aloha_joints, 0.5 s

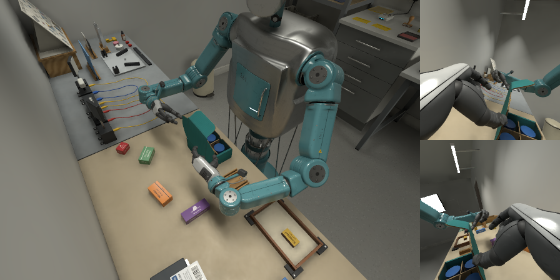R joints 29 19 -8 77 108 -89 -27, 427 -108 172, -53 76 -37, 63 65 43, 43, tips 15 6 125, 15 84 125, 6 43 74. L joints 35 33 -32 76 130 -75 -35, 429 110 171, -54 -76 -37, -62 65 -43, 42, tips 15 -6 124, 15 -84 125, 6 -44 74. Torso joints 333. Base. Camera 710 560 835, -37 -55 -74, -83 56 0
[0.616, 0.574, -0.565, 1.325, 2.262, -1.317, -0.615, 0.44, 0.015, -0.006, 0.124, 0.015, -0.084, 0.125, 0.006, -0.044, 0.074, 0.499, 0.323, -0.147, 1.343, 1.891, -1.559, -0.466, 0.44, 0.015, 0.006, 0.125, 0.015, 0.084, 0.125, 0.006, 0.043, 0.074, 0.333, 0.000, 0.000, 0.000]

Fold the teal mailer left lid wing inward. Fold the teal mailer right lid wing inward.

[0.539, 0.615, -0.585, 1.463, 2.276, -1.233, -0.576, 0.31, 0.016, -0.013, 0.124, 0.015, -0.084, 0.125, 0.006, -0.044, 0.074, 0.401, 0.323, -0.145, 1.481, 1.885, -1.516, -0.405, 0.31, 0.015, 0.012, 0.124, 0.015, 0.085, 0.125, 0.006, 0.043, 0.074, 0.333, 0.000, 0.000, 0.000]
